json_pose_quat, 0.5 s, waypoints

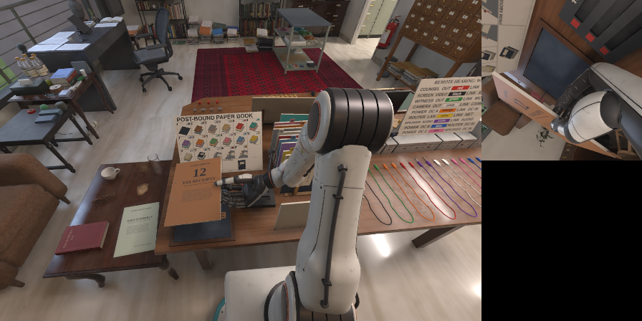R 495 200 145, 3 99 10, 9 10 -99, 1, tips 21 54 177, 30 76 177, 6 76 178, -18 74 173, -39 74 155. Base. Camera 21 150 802, 68 -5 -73, -8 -100 0
{"arm": {"position": [0.495, 0.200, 0.145], "rotation": [0.741, -0.670, -0.020, -0.041], "gripper": 0.001, "thumb": [0.021, 0.054, 0.177], "index": [0.030, 0.076, 0.177], "middle": [0.006, 0.076, 0.178], "ring": [-0.018, 0.074, 0.173], "little": [-0.039, 0.074, 0.155]}, "base": [0.000, 0.000, 0.000]}

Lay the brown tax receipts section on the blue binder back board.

{"arm": {"position": [0.495, 0.193, 0.120], "rotation": [0.763, -0.645, -0.019, -0.018], "gripper": 0.000, "thumb": [0.023, 0.083, 0.165], "index": [0.029, 0.060, 0.170], "middle": [0.006, 0.070, 0.176], "ring": [-0.017, 0.073, 0.172]}}
